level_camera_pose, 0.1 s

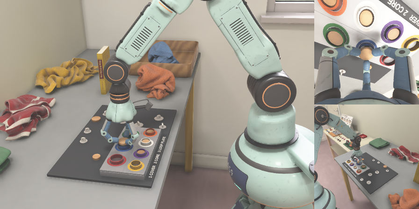R -125 580 929, 0 100 0, -26 0 -96, 29, tips 0 -24 133, 19 11 133, -19 11 133. Base. Camera 633, -1 44 90, 100 3 0
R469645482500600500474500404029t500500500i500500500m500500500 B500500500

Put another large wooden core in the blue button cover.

R469647482500600500474500404015t500506497i493496496m507496496
